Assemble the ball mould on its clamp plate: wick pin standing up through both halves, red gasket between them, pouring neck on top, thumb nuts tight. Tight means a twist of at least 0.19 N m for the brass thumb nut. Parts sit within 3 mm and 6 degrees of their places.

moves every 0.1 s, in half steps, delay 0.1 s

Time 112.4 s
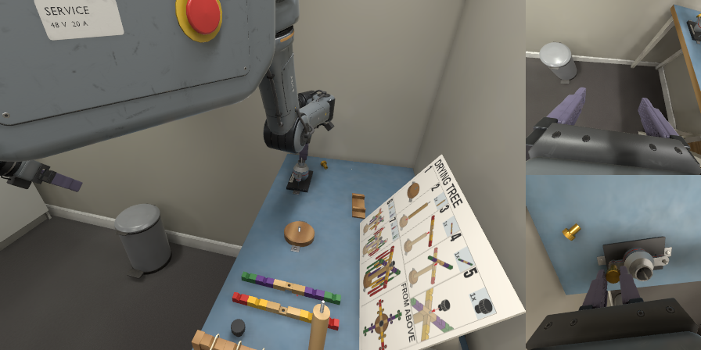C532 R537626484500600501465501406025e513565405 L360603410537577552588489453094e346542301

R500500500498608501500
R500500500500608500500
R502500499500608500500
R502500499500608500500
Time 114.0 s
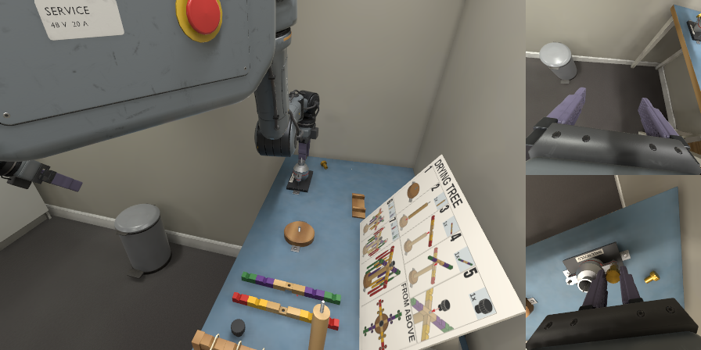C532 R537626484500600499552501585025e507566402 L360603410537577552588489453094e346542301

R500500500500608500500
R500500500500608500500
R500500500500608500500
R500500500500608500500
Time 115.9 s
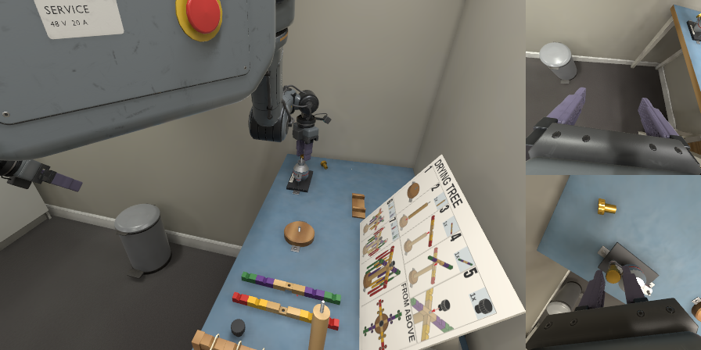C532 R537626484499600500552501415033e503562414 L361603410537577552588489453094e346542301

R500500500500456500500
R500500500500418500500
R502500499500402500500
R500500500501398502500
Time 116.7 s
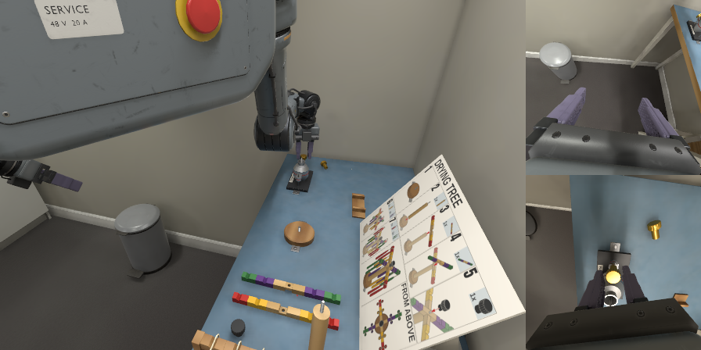C532 R537626484499600499599501510033e507565405 L361603410537577552588489453094e346542301

R502500499501398502500
R500500500501398502500
R500500500501398502500
R500500500500400500500
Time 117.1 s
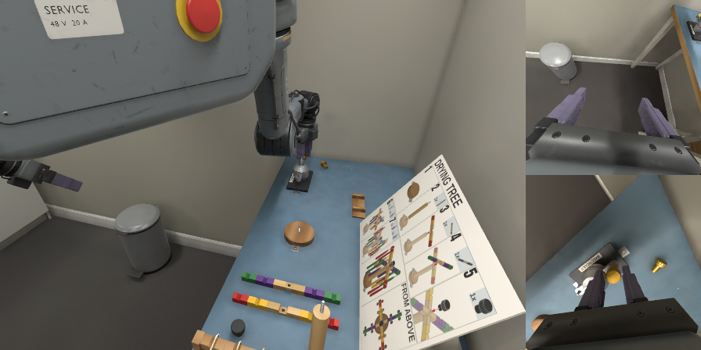C532 R537626484499600499562501578033e507566401 L361603410537577552588489453094e346542301

R500500500500400500500
R500498500501398502500
R500500500501398502500
R500502500500398500500
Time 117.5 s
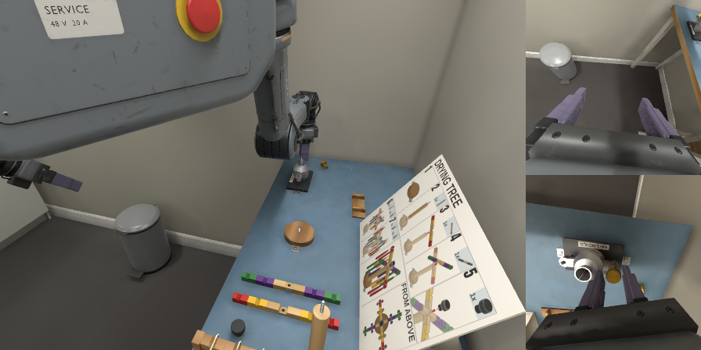C532 R537626484500600499489501599033e507567399 L361603410537577552588489453094e346542301

R500500500500398500500
R501500502500398500500
R500500500500398500500
R498500501500398500500
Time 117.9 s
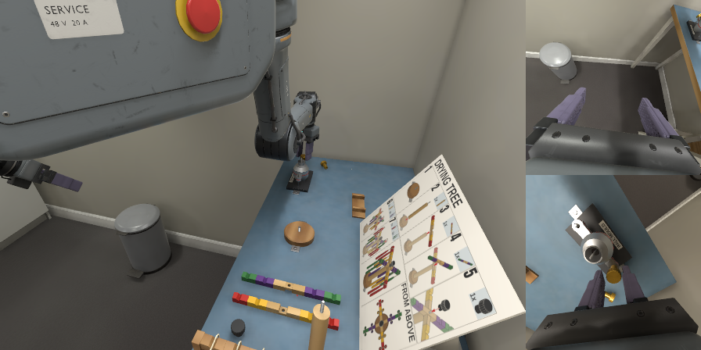C532 R537626484501600499421501562033e508567399 L361603410537577552588489453094e346542301

R498500501501398502500e510496515
R501500502501398502500
R503498500500398500500
R499500498500398500500
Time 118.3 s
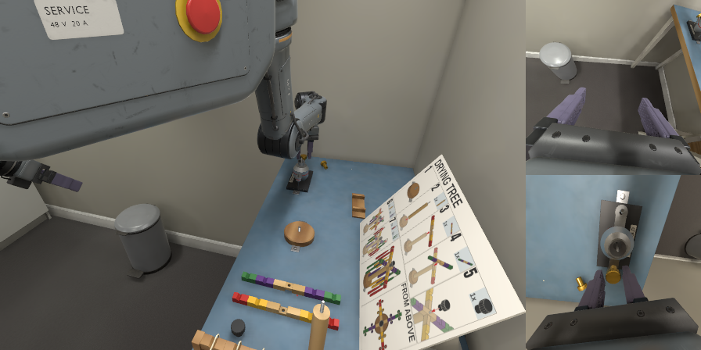C532 R537626484501600501401501487033e510566401 L361603410537577552588489453094e346542301

R498500501500400500500
R501500502500400500500
R500498500500398500500
R499500498498406501500e514492517
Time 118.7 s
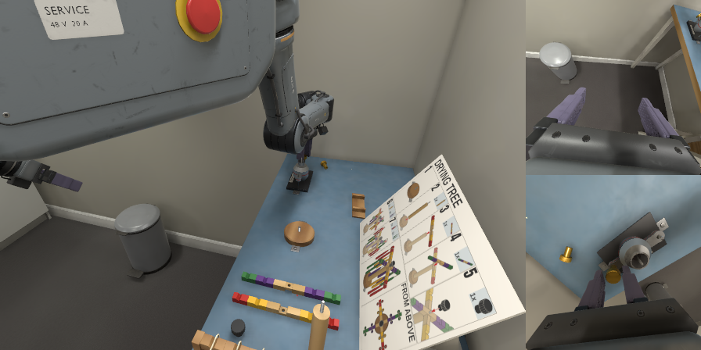C532 R537626484500600501439501421033e514565405 L361603410537577552588489453094e346542301

R500500500498442501500
hold
R500500500500498500500
R500500500500500500488
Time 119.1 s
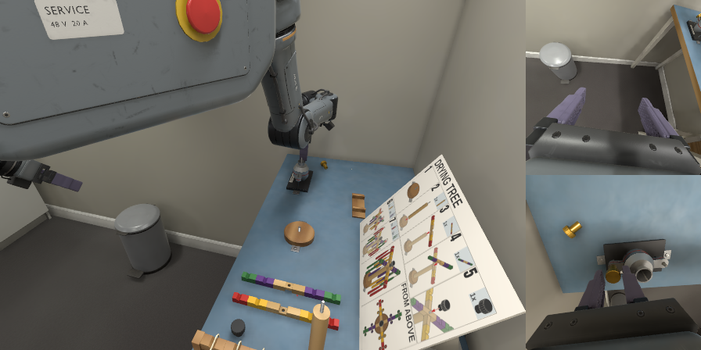C532 R537626484499600501481501402033e516563407 L360603410537577552588489453094e346542301

hold
hold
hold
hold
hold
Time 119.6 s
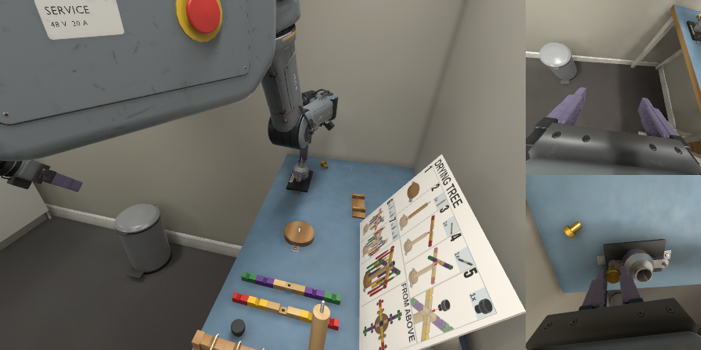C532 R537626484499600501481501402025e516563407 L361603410537577552588489453094e346542301

R500500500500508500500
R500500500500548500494
R500500500500588500500
R500500500500604500500
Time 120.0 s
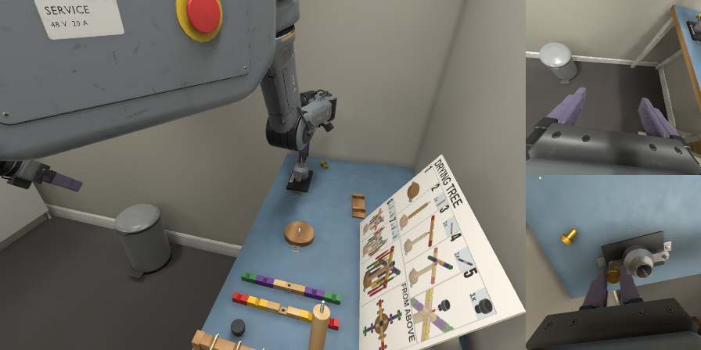C532 R537626484500600501457501410025e515564406 L361603410537577552588489453094e346542301

R500500500500608500500
R500500500500608500500
R500500500500608500500
R500500500500608500500
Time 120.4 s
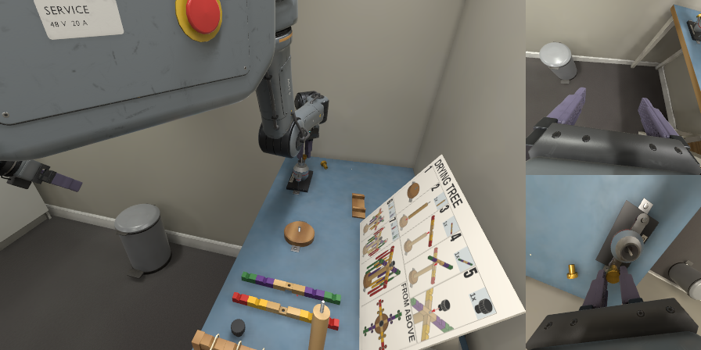C532 R537626484501600501404501471025e510566402 L360603410537577552588489453094e346542301

R500500500500608500500
R500500500500608500500
R500500500501608502500
R500500500501608502500
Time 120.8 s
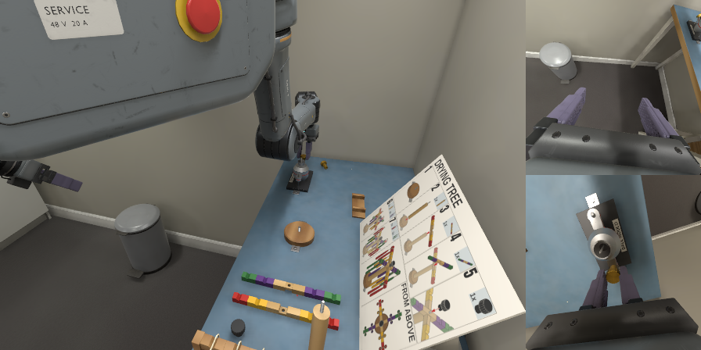C532 R537626484501600500414501551025e508567399 L360603410537577552588489453094e346542301

R500500500500608500500
R500500500500606500500
R500500500500606500500
R500500500500608500500
